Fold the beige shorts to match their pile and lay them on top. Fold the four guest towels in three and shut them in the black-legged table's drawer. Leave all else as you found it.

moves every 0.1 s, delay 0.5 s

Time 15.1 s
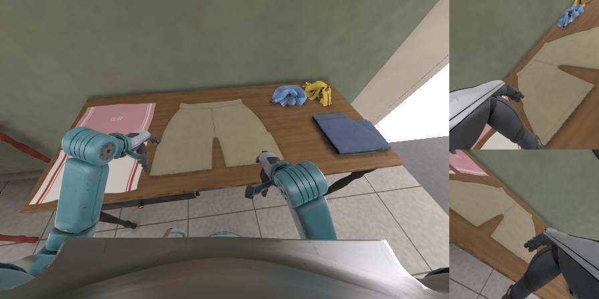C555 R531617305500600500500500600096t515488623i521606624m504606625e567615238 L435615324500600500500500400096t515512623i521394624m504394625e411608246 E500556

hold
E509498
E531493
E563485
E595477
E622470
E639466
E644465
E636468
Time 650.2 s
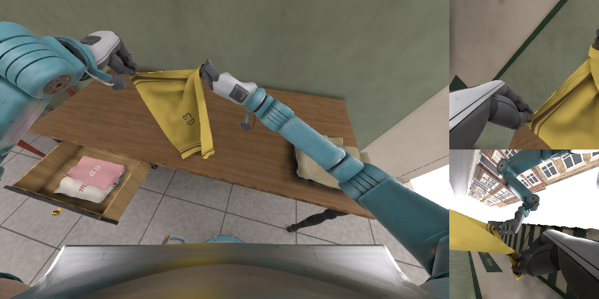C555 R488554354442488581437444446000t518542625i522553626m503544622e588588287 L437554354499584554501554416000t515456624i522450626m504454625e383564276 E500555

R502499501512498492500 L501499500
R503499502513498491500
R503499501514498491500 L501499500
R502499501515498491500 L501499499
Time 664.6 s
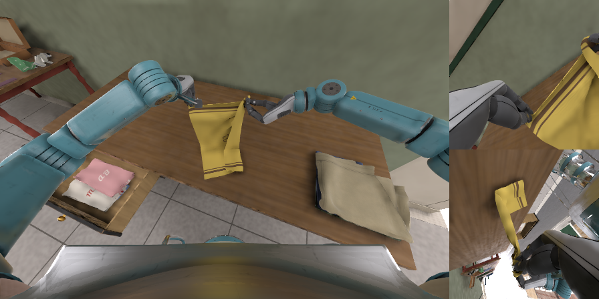C555 R522583356423500564446555436000t518544625i523556627m503544623e616559286 L472587360502596526491527404000t514456624i522450626m504454625e406573294 E500555

R513501480499503501500 L511500485500502500500 B516503509
R512500480 L510500485499502500500 B516503509
R511500480500502500500 L509501484499502501500 B515502509
R511500482500502500500 L509501485500502501500 B515502509
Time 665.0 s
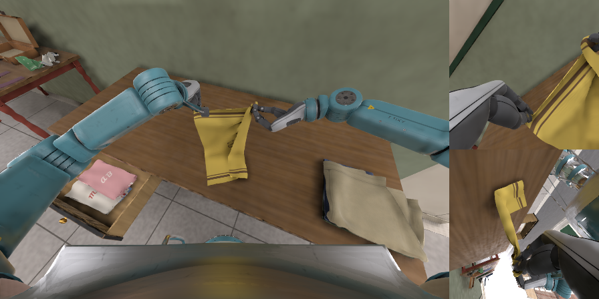C555 R527583348426500567444555438000t518544625i523556627m503544623e623557278 L478587353503596526488526404000t514456624i522450626m504454625e408574294 E500555

R511501482499502500500 L509501486500502500500 B514502508
R509500483499502500500 L508500487500502500500 B513502508
R509500483500502500500 L507501487 B512502508
R509500484500502500500 L507501487500501501500 B512502507
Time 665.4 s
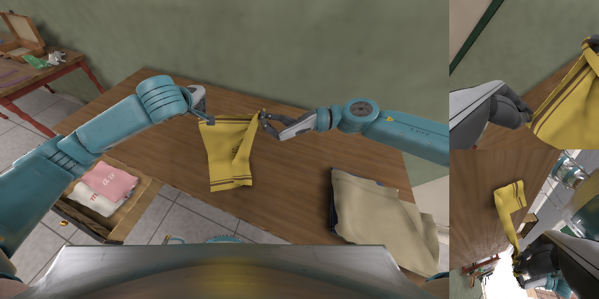C555 R532583340428500569442554439000t518544625i523556627m503544623e628555269 L482586346504596526485526405000t514456624i522450626m504454625e411574295 E500555

R508500486500502500500 L507501489499502501500 B511502506
R507501487499502500500 L506500490 B510501506
R507500488 L505500490500501500500 B509501506
R507500488 L504500491 B508501505
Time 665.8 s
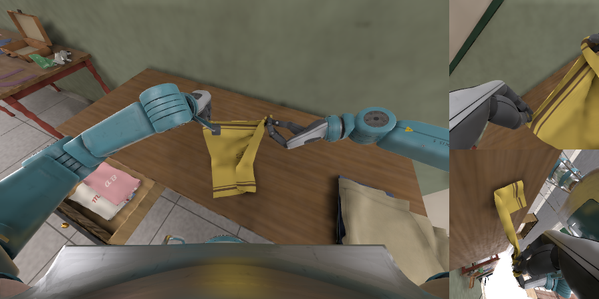C555 R536583333429500571441554441000t518544625i523556627m503544623e631552262 L486586341505596526483527405000t514456624i522450626m504454625e413576295 E500555

R506500490500501500500 L503501493500501500500 B507501504
R504500492500502500500 L503501494 B506501504
R504500493 L503500495 B505501503
R503500494 L502500496 B504501502
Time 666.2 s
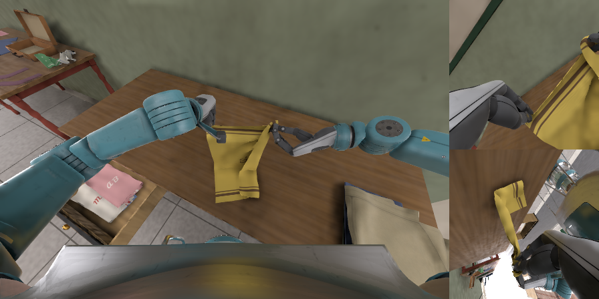C555 R539583327431500572439554442000t518544625i523556627m503544623e633550256 L490586336505597526481526405000t514456624i522450626m504454625e415577295 E500555

R503500496 L501500497 B503500502
L500501498 B502500501
R502500499
hold
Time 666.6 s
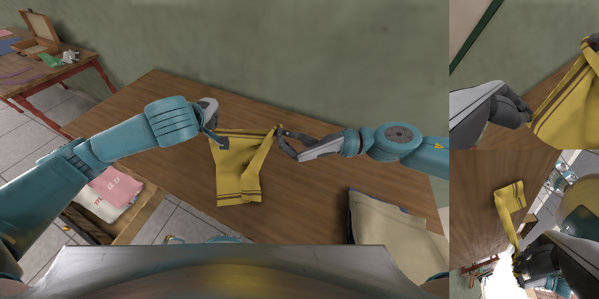C555 R540583323432500573439555443000t518544625i523556627m503544623e635548252 L491587333506596526480527406000t514456624i522450626m504454625e417577295 E500555

R501500499
hold
hold
R500500500500500500500 L500500500
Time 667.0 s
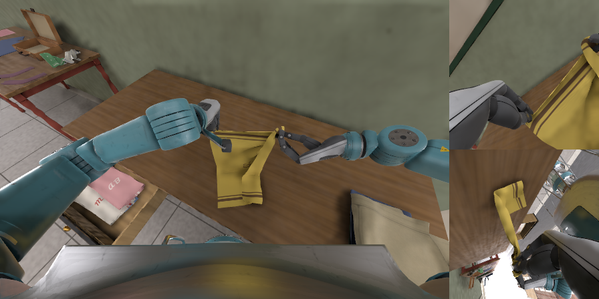C555 R541583322432500573439555443000t518544625i523556627m503544623e635548251 L492587332506596526480526406000t514456624i522450626m504454625e418578295 E500555

hold
hold
hold
hold
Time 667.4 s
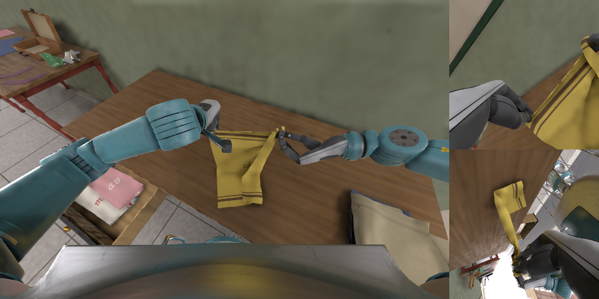C555 R541583322432500573439555443000t518544625i523556627m503544623e635548251 L492587332506596526480526406000t514456624i522450626m504454625e418578295 E500555

R501501508497499503500 L500500506500498500500
R502502517494498506500 L500501513500497500500
R503503521492497508500 L500501516500496500500
R503502521492497508500 L500501516500496500500
R502502520492498508500 L500500515500496501500
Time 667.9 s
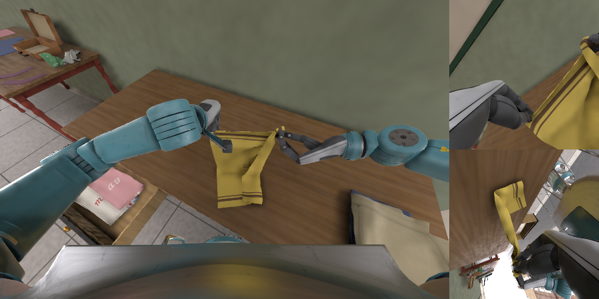C555 R541583322432500573439555443000t518544625i523556627m503544623e635548251 L492587332506596526480526406000t514456624i522450626m504454625e418578295 E500555

R502502520492498508500 L500501515500496501500
R502503521492497508500 L500502516500496500500
R502503522492497508500 L500502516500496500500
R501503522491497507500 L500502517500496500500
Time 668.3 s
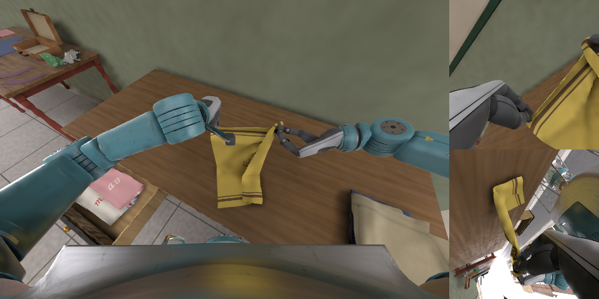C555 R542584330428500570437543436000t518544625i523556627m503544623e633552257 L492587337504597526485526405000t514456624i522450626m504454625e420577296 E500555

R501503522491497507500 L500502517500496500500
R501503522491497508500 L500503516500496500500
R502503523491498508500 L501503516500496500500
R501503521491498508500 L501503515501496500500
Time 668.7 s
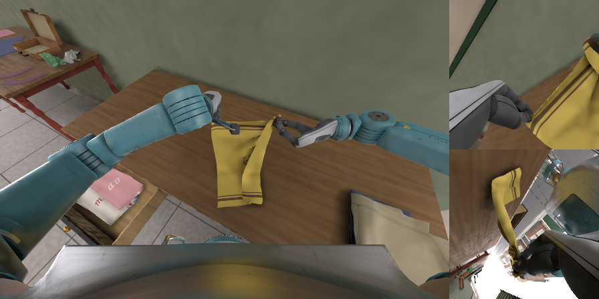C555 R542585339426499567436528429000t518544625i523555627m503544622e628558265 L492587344502597526490526404000t514456624i522450626m504455625e422576297 E500555

R501504520491498507500 L500503513501497500500e503496503
R501504520491498507500 L500504512500497500500
R501504519490498507500 L500504513500497500500
R501504520490498507500 L500504514500497500500
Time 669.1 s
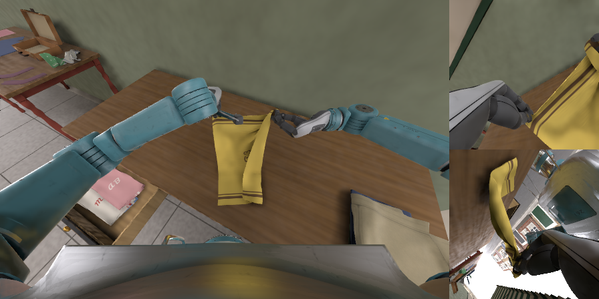C555 R542586348423500563437511423000t518544625i523555627m503544622e622563274 L493589351501597525496525403000t514456624i522450626m504455625e425576299 E500555

R501504518491499507500 L500503512500497500500
R500503511495499504500 L500502507
R500501504
L500500500
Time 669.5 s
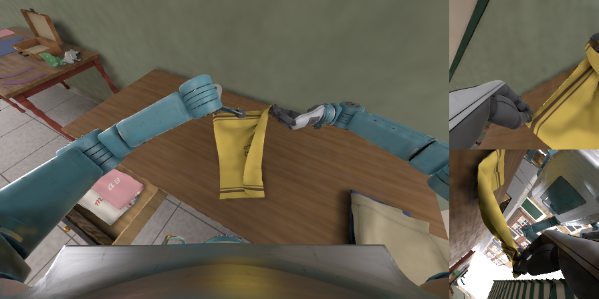C555 R543588356420500561440493421000t518544625i523555627m503544622e614567282 L493590356500597526500526403000t514456624i522450625m504455625e427575300 E500555

R500500500500501500500
hold
hold
R500501500 L500501500
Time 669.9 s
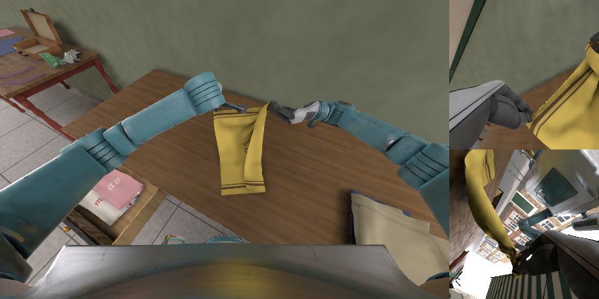C555 R543589361419500559442483420000t518544625i523555627m503544622e608569287 L493591360499597526503526403000t515456624i522450626m504455625e428574300 E500555

R500507500e499509501 L500507500e506517496
R500515500499499500500e499521500 L500516501e511534493
R500523501e500530499 L500524501e512543493
R500528501e500533499 L500527501e512545493
R500528500e500533499 L500528500e511543493
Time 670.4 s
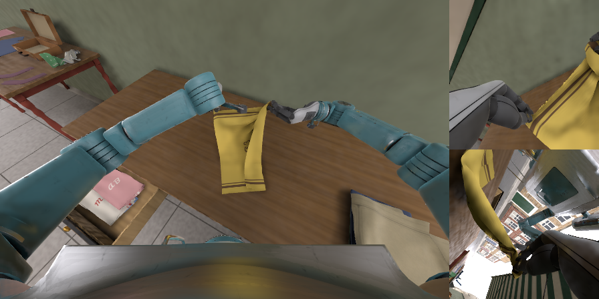C555 R543589361420500559441483421000t518544625i523555627m503544622e608570287 L493591360499597526503526403000t515456624i522450626m504455625e428575300 E500555

R500523500e502529499 L500524500e510537495
R500520500e504526499 L500520500e509533498
R500521500e504527499 L500521500e510533497
R500522500e503527499 L500522500e510533497
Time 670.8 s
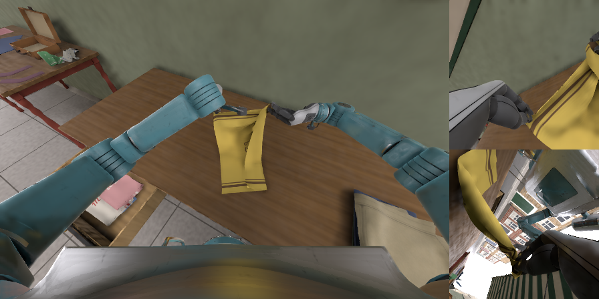C555 R543591359419501559442482421000t518544625i523555627m503544622e607574285 L493593358499597525502525403000t515456624i522450626m504455625e432585295 E500555

R501521500e503527499 L500520500e511533496
R501517500e504526498 L500518499e513533496
R500512499e506524498 L500512499e516531498
R500504499501500501500e504515498 Le515520496
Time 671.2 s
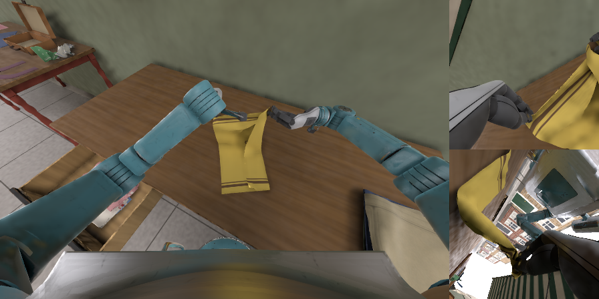C555 R543591356419501559442482421000t518544625i523555627m503544622e608577281 L493593355499597526503526403000t515456624i522450626m504455625e437590290 E500555

Re501506498
hold
L500501499
hold
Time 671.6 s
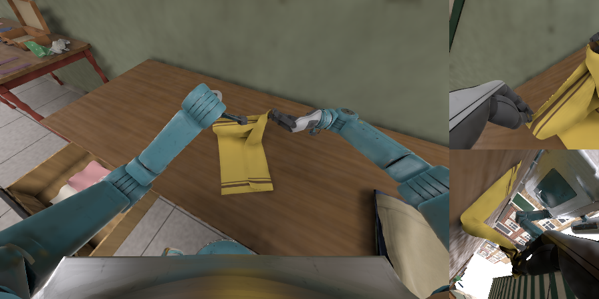C555 R543590352419501559442482421000t518544625i523555627m503544622e610579277 L493592351499597526502526403000t515456624i522450626m504455625e442595285 E500555

hold
hold
R500502505494500501500 L500503505500499500500
R500503510487501501500 L500505510
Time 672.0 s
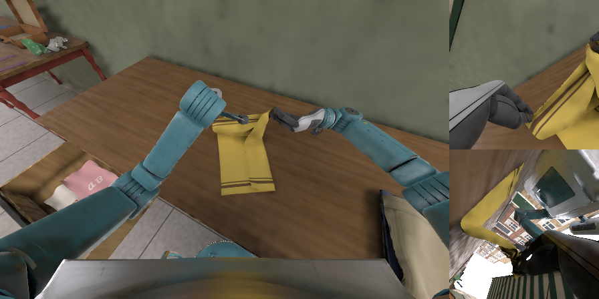C555 R543588351419499559442483420000t518544625i523555627m503544622e611578276 L493590350499597526503526403000t515456624i522450626m504455625e444595284 E500555

R499504512485501502500 L499505512500499499500
R499504512485501502500 L499505511499499499500
R499504512485501502500 L500505510499498500500
R500503513485501502500 L500506511
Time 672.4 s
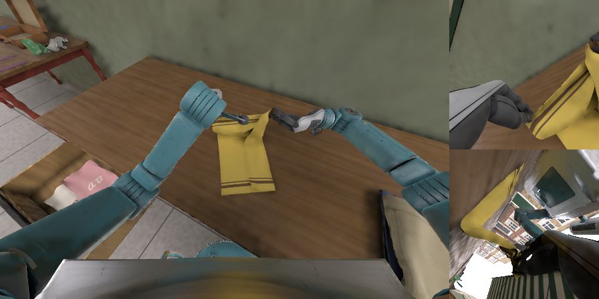C555 R543589351419500559442482421000t518544625i523555627m503544622e610578277 L493590350499597526503526403000t515456624i522450626m504455625e444595284 E500555

R500504512485501502500 L500505511500499500500
R499504512485501501500 L499505511
R499505512485503501500 L499507511500499500500e498496503
R499505512485504501500 L499508511e496495504
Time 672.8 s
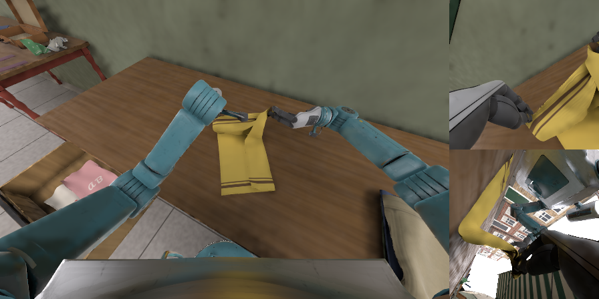C555 R542590356420511559442464427000t518544625i523554627m503544622e607577280 L492593354499597525505525403000t515456624i522450626m504455625e445594284 E500555

R500506511485505501500 L499508511499499500500e495495505
R500506511485505501500 L500508511e495495506
R499507511485505501500 L499509511e497496504
R499506511485504501500 L499509511500499500500e499497502
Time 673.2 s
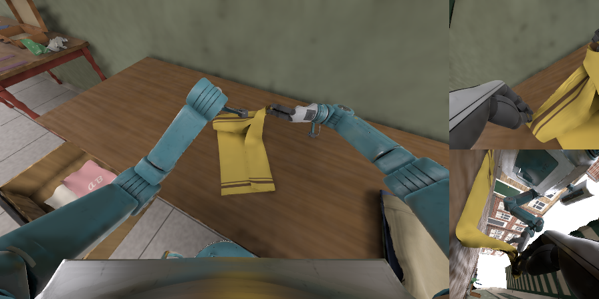C555 R542592361420522556442448438000t518544625i522554627m503544622e603577284 L492595359499597524506524403000t515456624i522450626m504455625e445593286 E500555

R499506511485504501500 L499508511
R500507511485505501500 L500508511
R499507511485506501500 L499509510499500499500
R499507510486507500500 L499510509
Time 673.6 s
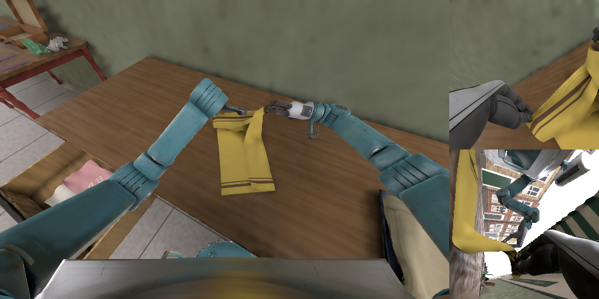C555 R542596366424533555439435455000t518544625i522554627m503544622e601576286 L492598364498597523507523403000t515456624i522450626m504455625e444590288 E500555

R499508509487508500500 L499510509
R500508508487508500500 L500510509
R499508509487507500500 L500510509499500500500
R499507509487507500500 L499510508
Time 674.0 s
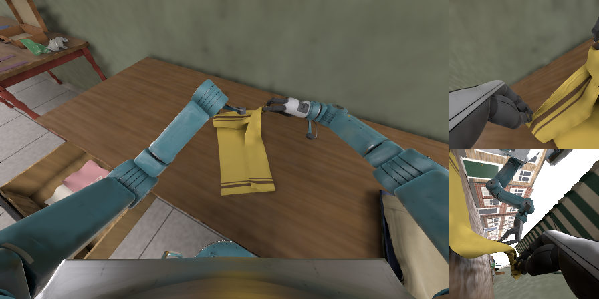C555 R542599370427544552438426474000t519544625i522554627m503544622e599576288 L492602368498597523508523403000t515456624i522450626m504455625e444590288 E500555

R499508509487508500500 L499510509
R499508509488508500500 L499510509
R499509508489508500500 L500510508499500500500
R499509508489508500500 L499511507
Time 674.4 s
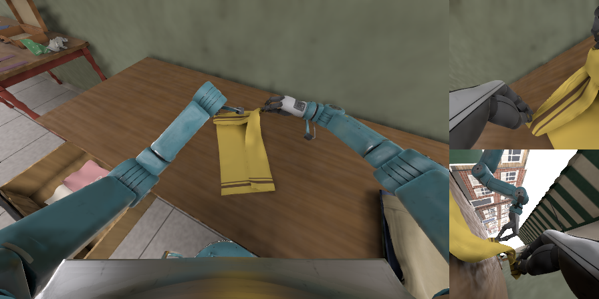C555 R541602374432554549436423496000t519544625i522555627m503544622e600575288 L492606372499598522508522403000t515456624i522450626m504455625e445589289 E500555

R499510507489508500500 L499511506499500500500
R498509507490509500500 L499512506498500500500
R499510507490509500500 L500512506
R500509507491508500500 L500511506499500500500e500495504
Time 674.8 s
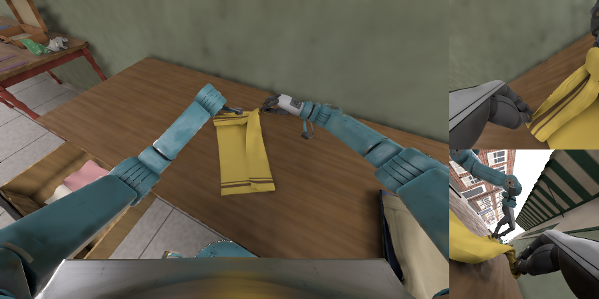C555 R541606378437563546437425517000t519544625i522555627m503544622e600575288 L491611376499598521508521403000t515456624i522450626m504455625e446588290 E500555

R499506504494505500500 L500507504e498496504
hold
hold
hold
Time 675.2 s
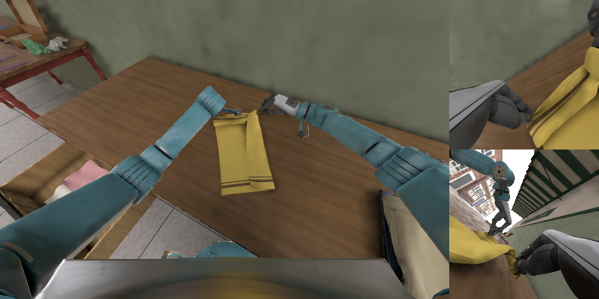C555 R541610381443570543440429536000t519545625i522555627m503544622e600574288 L491616378499598518508518402000t515456624i522450626m504455625e447587290 E500555

L500500504501500500500
L500500509503500500500
L500499511505501500500
L500500511505501500500
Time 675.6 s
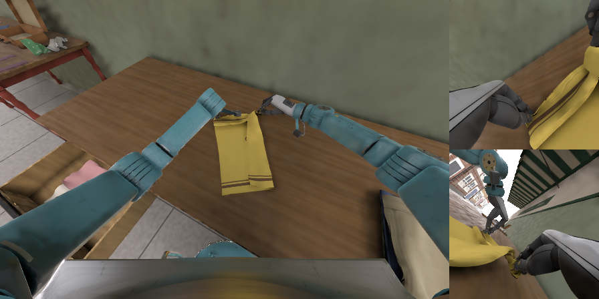C555 R540613382445573541442432545000t519544625i522555627m503544622e600574289 L491618380499598518508518402000t515456624i522450626m504455625e447586291 E500555

L500500511505501500500
L501500511505501500500e499494505
L500500510505501501500e497493506
L499501510504501501500e497494505
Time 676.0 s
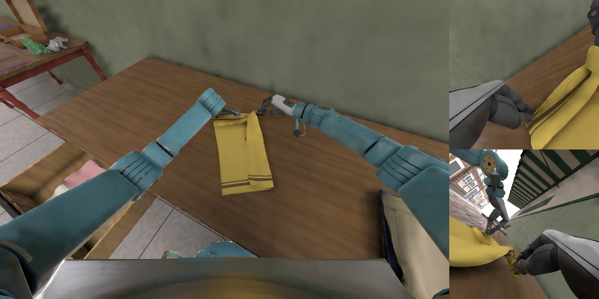C555 R540613382445573541442432545000t519544625i522555627m503544622e600574289 L491618382499598521508521402000t515456624i522450626m504455625e447585292 E500555

L499501510504501500500e499496503
L500501511505502500500
L500502511505502500500
L500502510505502500500
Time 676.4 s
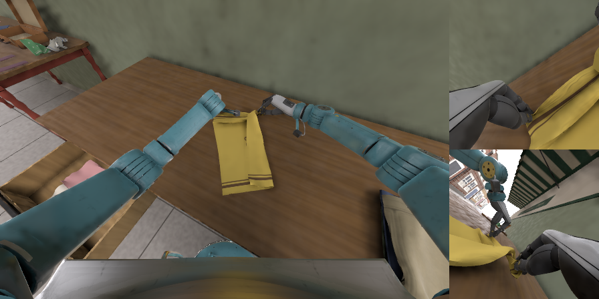C555 R541613382445573541442432544000t519544625i522555627m503544622e600574289 L491618387499596528506528404000t515456624i522450626m504455625e447583293 E500555

hold
R501500500 L499500502
hold
hold
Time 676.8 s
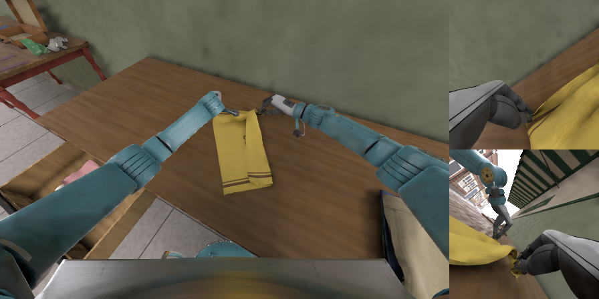C555 R540613382445573541442432544000t519544625i522555627m503544622e600574289 L491618392499594534504534406000t515456624i522450626m504455625e447582294 E500555

hold
Rt501533482i496471486m502497497
Rt498511494i498492496m501509501
Rt496484500i499511499m499525503
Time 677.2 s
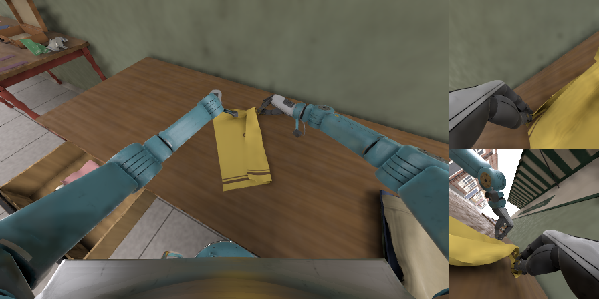C555 R540613382445573541442432545000t519545625i522555627m503544622e600574289 L491618394499593537503537407000t515456624i522450626m504455625e448582294 E500555

Rt496476500i499518498m499527502
Rt496472500i499519498m499524502
Rt499483499i500512499m500511500
Rt500494500i500504500m500503500
hold
Rt500501500i500499500
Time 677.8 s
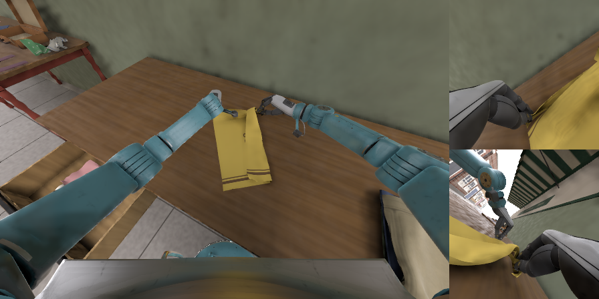C555 R541613382446573541442432545005t517539624i521560626m504560625e600574289 L491619394499593537503537407000t515456624i522450626m504455625e448582294 E500555

R500499500i500499500
Rt500501500
hold
R501498499
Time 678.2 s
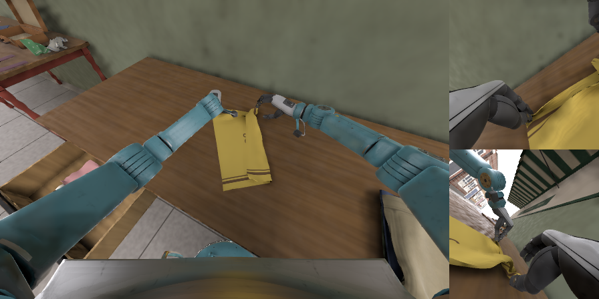C555 R541613382445573541442432545042t515518624i521575625m504575625e600574289 L491619394499593537503537407000t515456624i522450626m504455625e448582294 E500555

R503496497
R506494496
R507491494
R509487491
R511483487
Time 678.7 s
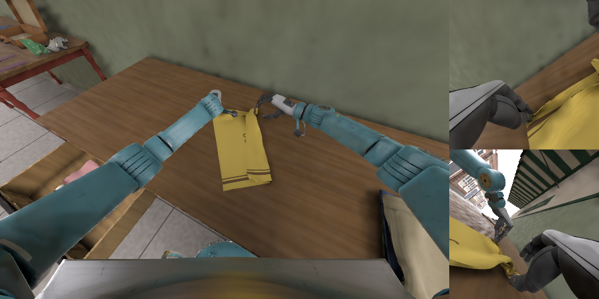C555 R541612382445573541442432545041t515519624i521574625m504575625e600573288 L491619394499593537503537407000t515456624i522450626m504455625e448582294 E500555

R509485488
R504492493
hold
hold
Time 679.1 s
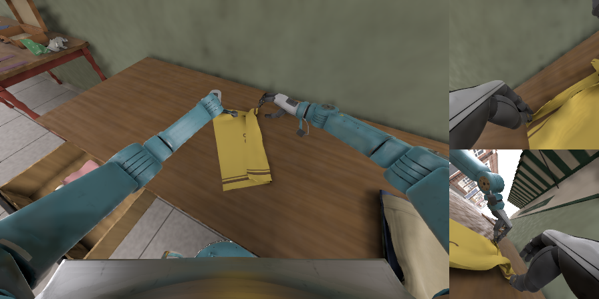C555 R543609380446573541442432545041t515519624i521574625m504575625e605571286 L491619394499593537503537407000t515456624i522450626m504455625e448582294 E500555

hold
R498499497498501500500t500497500i500503500m500503500 Lt505466481i496526486m501511493
R496497494496503499500t500491500i500509500m500508500 L500499501t503484493i498509496m500495500
R493495490492507499500t500486500i500514500m500513500 Lt500524504i502474504m499463505
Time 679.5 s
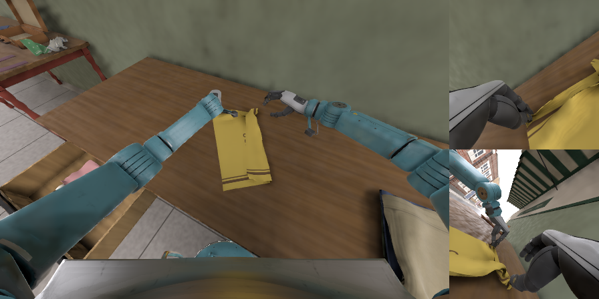C555 R546604376446573541442432545040t515519624i521574625m504575625e610569283 L491618394499593537503537407000t515456624i522450626m504455625e448582294 E500555

R491493486490509499500t500483500i500517500m500516500 L500498501t500548502i501450501m500445502
R490493485490509499500t500482500i500517500m500518500 L500498501t502558498i500447497m500452499
R491494487491508499500t500482499i500514500m501518500 L500498501t501539495m501476496
R492496489491508500500t500487499m501513500 L499502501t501526494i498487497m500488497
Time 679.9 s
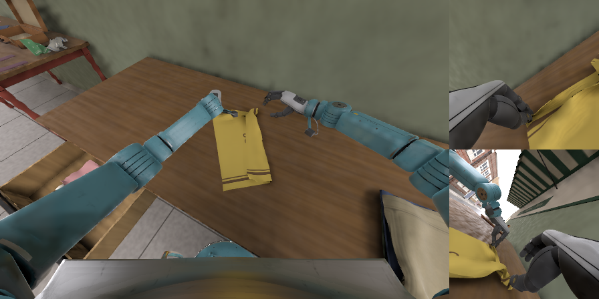C555 R545604375447575540443433548047t515516624i521578625m504578625e612568282 L491618394499593537503537407000t515456624i522450626m504454625e448581294 E500555

R493496489491508500500i500506499 L499503501t501517494e499497502
R492496488491508499500m500502500 L500502501t500513495m500496499e497496503
R491497487491508499500 L499499501e497496503
R491498487490508499500 L499497502t500503499e498497502
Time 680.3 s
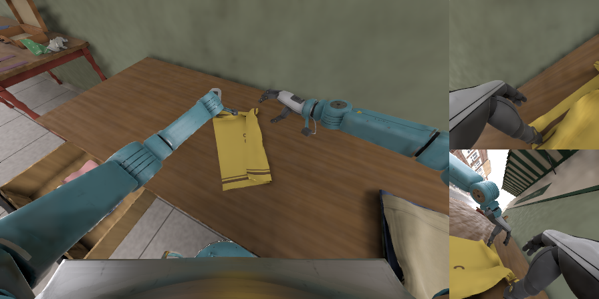C555 R542602369453581536449442563090t515494625i521600626m504600626e617557282 L491616395499593537503537407090t515504625i522397625m504399627e448581295 E500555

R492498487490509499500 L500495502t500500501e499497502
R492499487490509499500 L500492501t500493503
R492501487490508499500 L499490500t500492503
R491501487490508499500 L499489499
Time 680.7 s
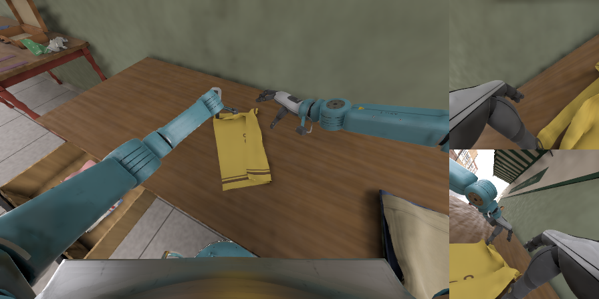C555 R538600364457585531457451576096t515488623i521604625m504606626e617544284 L491616395499593537503537407096t515520620i521396625m504394625e447579296 E500555

R491502487490509499500 L500489497
R492502488491508499500e491489506 L501488491499499497500
R493503488491508498500e493495505 L501487484497499495500
R492504488491508498500e494498505 L501486480496500495500
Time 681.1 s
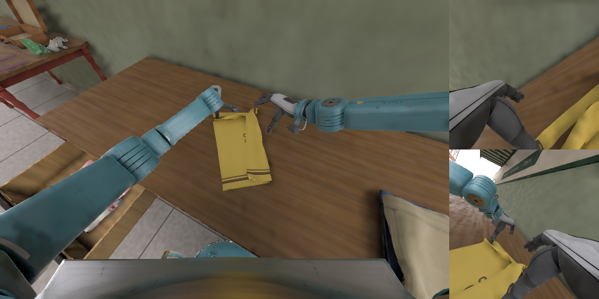C555 R535600358461589523467463587096t515488623i521604625m504606626e614532288 L491613396499593537503537407096t516516622i521396625m504394625e446578297 E500555

R492504489492507499500e494501505 L502488478496500494500
R494503492494505500500e497502503 L502492473495499493500
R495502493495504500500e497502503 L503497467494499493500
R496503494495504499500e497500503 L503499465494500492500
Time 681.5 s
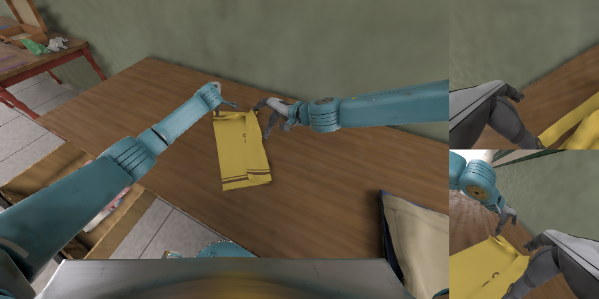C555 R532601352465593515478476595096t515488623i521604625m504606626e610527290 L491608392502593535505535407096t516513623i521396625m504394625e443579296 E500555

R496502495496504499500e497500503 L503500464495500492500
R496502495496503500500e496499503 L503500464495499492500
R497503495496503500500e496498503 L504501463494499492500
R498502496497503500500e495497503 L506503462493499492500
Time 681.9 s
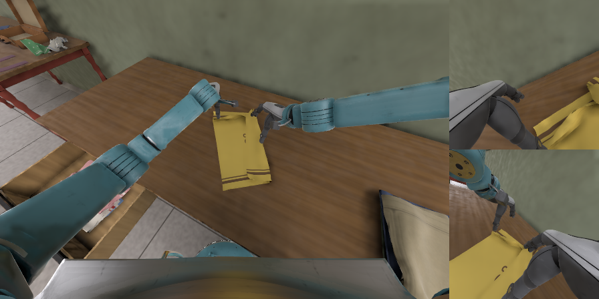C555 R530603348467594509486486598096t515488623i521604625m504606626e608528292 L492605380511595529509528405096t516513623i521396625m504394625e437584293 E500555

R498502496498503500500 L507508459493500491500e492515483
R498501497498502500500 L507509458493500490500e489514482
R497503497498501500500 L507511458493499491500e490515480
R497516496 L507518464495499493500e494516478
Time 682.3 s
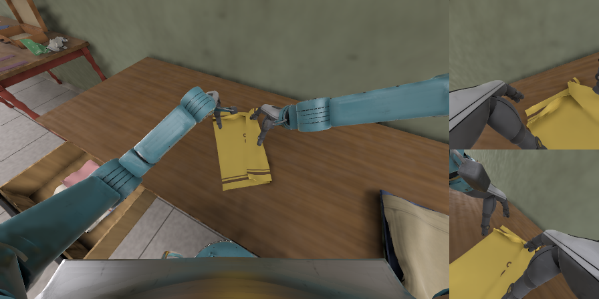C555 R528604346468595505491492599096t515488623i521604625m504606626e606528293 L494604365523595523512521403096t516513623i521396625m504394625e433591287 E500555

R497528495499501500500 L507522472496500495500
R498522496 L505516484
R499508499
L500501499
